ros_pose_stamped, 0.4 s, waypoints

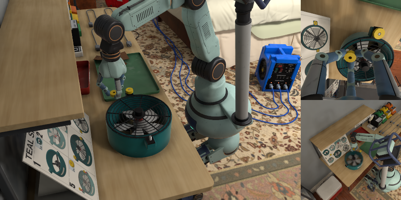R 432 161 162, 0 -1 -100, -95 32 -1, 24, tips 0 -21 146, 17 10 145, -16 9 146. Base. Camera 529 974 772, -22 -75 -62, -96 27 1
pose: {position: {x: 0.4318, y: 0.1611, z: 0.1620}, orientation: {x: 0.584, y: -0.811, z: 0.006, w: 0.003}}
gripper: {position: 0.0238}
thumb: {thumb_x: 0.0000, thumb_y: -0.0215, thumb_z: 0.1459}
index: {index_x: 0.0168, index_y: 0.0098, index_z: 0.1453}
middle: {middle_x: -0.0161, middle_y: 0.0095, middle_z: 0.1456}
base: {forward: 0.0000, left: 0.0000, turn_left: 0.000}

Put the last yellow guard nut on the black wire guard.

pose: {position: {x: 0.3879, y: 0.2731, z: 0.1604}, orientation: {x: 0.831, y: -0.556, z: 0.003, w: 0.002}}
gripper: {position: 0.0093}
thumb: {thumb_x: 0.0000, thumb_y: -0.0153, thumb_z: 0.1437}
index: {index_x: 0.0106, index_y: 0.0064, index_z: 0.1424}
middle: {middle_x: -0.0090, middle_y: 0.0054, middle_z: 0.1424}
base: {forward: -0.0001, left: 0.0002, turn_left: 0.000}
